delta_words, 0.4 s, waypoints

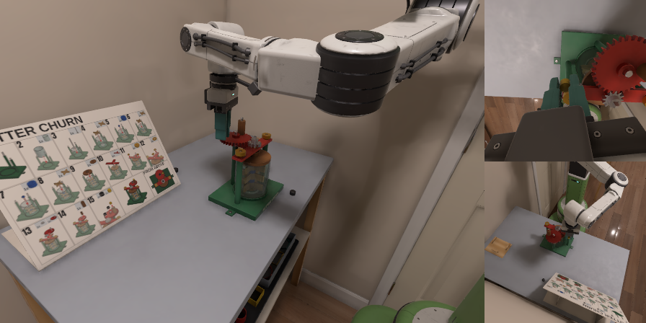R -39 240 616, 0 100 -1, 30 1 96, 15. Base. Camera 472, 3 46 89, 100 -6 0

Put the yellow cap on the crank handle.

R right 28 up 38 away 84 ccw 7 close 15 B500499500
